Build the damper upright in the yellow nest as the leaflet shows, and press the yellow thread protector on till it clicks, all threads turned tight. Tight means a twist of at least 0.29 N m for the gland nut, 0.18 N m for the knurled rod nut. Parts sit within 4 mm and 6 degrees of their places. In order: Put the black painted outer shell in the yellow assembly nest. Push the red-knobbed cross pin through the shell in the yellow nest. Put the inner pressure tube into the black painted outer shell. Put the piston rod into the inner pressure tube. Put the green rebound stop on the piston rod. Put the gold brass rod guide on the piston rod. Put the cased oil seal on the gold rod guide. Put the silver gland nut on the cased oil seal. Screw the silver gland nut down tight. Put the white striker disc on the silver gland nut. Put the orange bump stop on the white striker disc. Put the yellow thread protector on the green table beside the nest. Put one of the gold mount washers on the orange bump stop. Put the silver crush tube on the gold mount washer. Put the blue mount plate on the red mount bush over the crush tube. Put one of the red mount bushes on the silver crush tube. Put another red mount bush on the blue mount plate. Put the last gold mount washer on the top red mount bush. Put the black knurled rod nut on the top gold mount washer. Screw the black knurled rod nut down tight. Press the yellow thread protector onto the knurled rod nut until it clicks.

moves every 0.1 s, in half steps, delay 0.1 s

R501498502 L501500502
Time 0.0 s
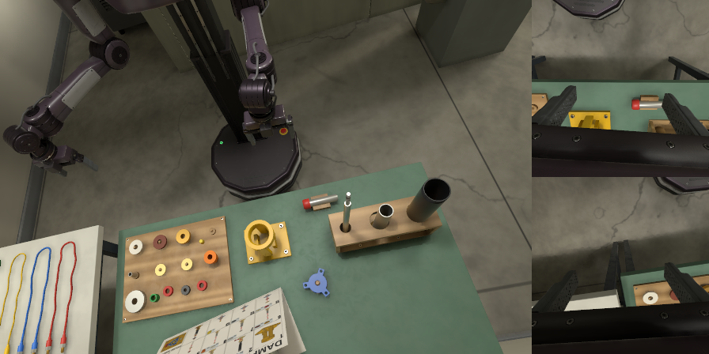C564 R300700362500600500600500507110e348650438 L467700371500600500600500507110e459650461

R501502502 L501502502
R501510502e499512498 L501510502e501512498
R501522502e499526498 L501522502e499526498
R501532502e498536499 L501534502e499538498
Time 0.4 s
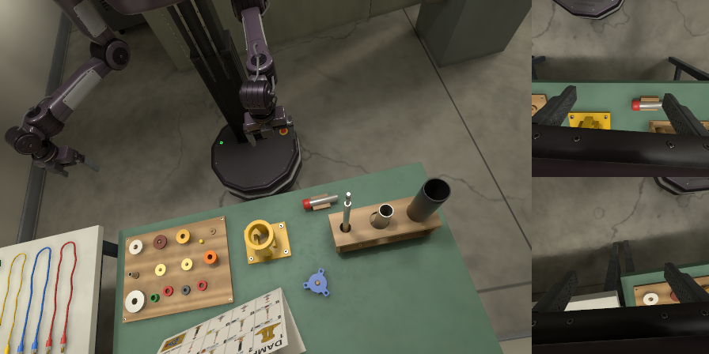C564 R300702362500600500600500507110e348651438 L467702371500600500600500507110e460650461

R501540502e498540499 L500542500e501540496
R501550502e499540498 L502550501e505542497
R502548501e499540498 L501548502e504540499
R500542500e499540498 L501544504e501540498
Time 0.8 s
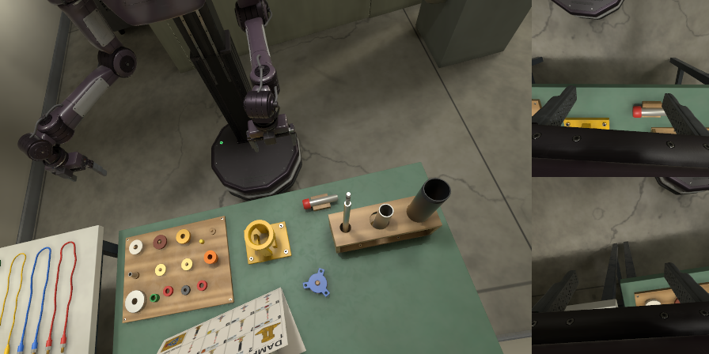C564 R300712362500600500600500507110e348659439 L467712371500600500600500507110e460659461

R499538502e499540498 L501540502e499540498
R501536502e498540499 L501536502e499540498
R501536502e498540499 L500536500e501540498
R501538502e499540498 L499540502e501540498
